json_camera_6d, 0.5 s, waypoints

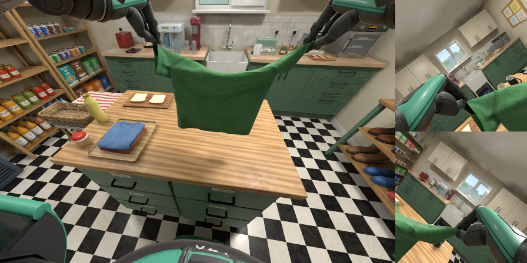R 274 -211 325, -6 20 98, -11 -98 19, 0, tips 15 44 124, 22 49 125, 7 47 126, -12 47 122, -28 48 110. L -117 -255 364, 24 21 95, -32 94 -13, 0, tips 14 -43 123, 22 -48 125, 4 -47 125, -12 -47 122, -27 -49 110. Base. Head 9 43. Camera 1420, 0 -71 -70
{"right": {"position": [0.274, -0.211, 0.325], "rotation": [-0.992, 0.093, -0.083, -0.107, -0.976, 0.188], "gripper": 0.000, "thumb": [0.015, 0.044, 0.124], "index": [0.022, 0.049, 0.125], "middle": [0.007, 0.047, 0.126], "ring": [-0.012, 0.047, 0.122], "little": [-0.028, 0.048, 0.110]}, "left": {"position": [-0.117, -0.255, 0.364], "rotation": [0.916, 0.276, -0.290, -0.324, 0.937, -0.131], "gripper": 0.000, "thumb": [0.014, -0.043, 0.123], "index": [0.022, -0.048, 0.125], "middle": [0.004, -0.047, 0.125], "ring": [-0.012, -0.047, 0.122], "little": [-0.027, -0.049, 0.110]}, "base": [0.000, 0.000, 0.000], "head": [0.150, 0.750]}

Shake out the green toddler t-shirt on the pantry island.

{"right": {"position": [0.274, -0.231, 0.283], "rotation": [-0.992, 0.089, -0.092, -0.105, -0.977, 0.185], "gripper": 0.000, "thumb": [0.019, 0.076, 0.107], "index": [0.018, 0.029, 0.116], "middle": [0.005, 0.037, 0.120], "ring": [-0.012, 0.047, 0.122], "little": [-0.027, 0.048, 0.110]}, "left": {"position": [-0.123, -0.274, 0.323], "rotation": [0.918, 0.273, -0.287, -0.320, 0.938, -0.132], "gripper": 0.000, "thumb": [0.019, -0.073, 0.107], "index": [0.018, -0.029, 0.115], "middle": [0.005, -0.038, 0.120], "ring": [-0.012, -0.047, 0.122], "little": [-0.028, -0.050, 0.110]}, "base": [0.000, 0.000, 0.000], "head": [0.150, 0.749]}
